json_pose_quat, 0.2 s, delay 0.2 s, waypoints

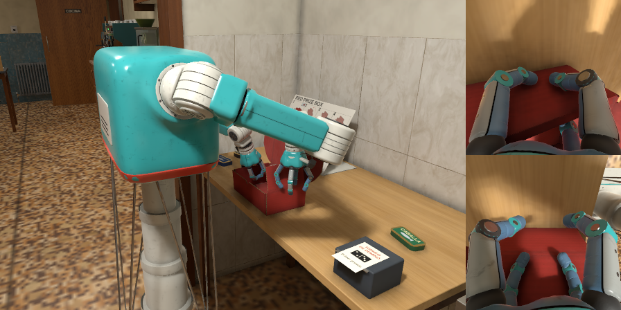R 415 -96 108, 1 -1 -100, -72 69 -1, 62, tips 0 -38 124, 40 0 124, 0 37 124, -37 0 123. L 435 171 36, 37 1 -93, 66 70 27, 12, tips 0 19 120, 19 0 120, 0 -6 117, -6 0 117. Base. Camera -232 -997 607, 41 85 -34, 90 -43 -1
{"right": {"position": [0.415, -0.096, 0.108], "rotation": [0.000, -0.392, 0.920, -0.007], "gripper": 0.062, "thumb": [0.000, -0.038, 0.124], "index": [0.040, 0.000, 0.124], "middle": [0.000, 0.037, 0.124], "ring": [-0.037, 0.000, 0.123]}, "left": {"position": [0.435, 0.171, 0.036], "rotation": [0.171, 0.382, 0.905, 0.080], "gripper": 0.012, "thumb": [0.000, 0.019, 0.120], "index": [0.019, 0.000, 0.120], "middle": [0.000, -0.006, 0.117], "ring": [-0.006, 0.000, 0.117]}, "base": [0.000, 0.000, 0.000]}

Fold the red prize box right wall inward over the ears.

{"right": {"position": [0.415, -0.060, 0.099], "rotation": [0.038, -0.389, 0.916, 0.093], "gripper": 0.044, "thumb": [0.000, -0.028, 0.123], "index": [0.031, 0.000, 0.123], "middle": [0.000, 0.027, 0.123], "ring": [-0.027, 0.000, 0.123]}, "left": {"position": [0.434, 0.171, 0.034], "rotation": [0.174, 0.383, 0.905, 0.067], "gripper": 0.000, "thumb": [0.000, -0.002, 0.106], "index": [-0.012, 0.000, 0.098], "middle": [0.000, 0.019, 0.095], "ring": [0.018, 0.000, 0.096]}}
